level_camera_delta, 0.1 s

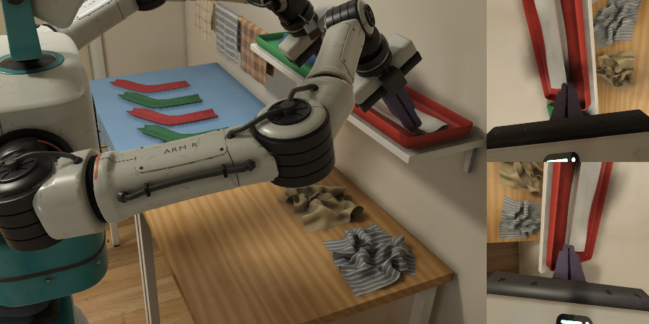R 307 434 903, 56 78 28, 72 -63 29, 2. L 221 435 1108, 60 77 21, -71 63 -31, 2. Base. Camera 1554, 0 50 87, 100 0 0

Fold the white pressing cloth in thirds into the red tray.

R495506499500499502503 L496506499499500502498 B500500500
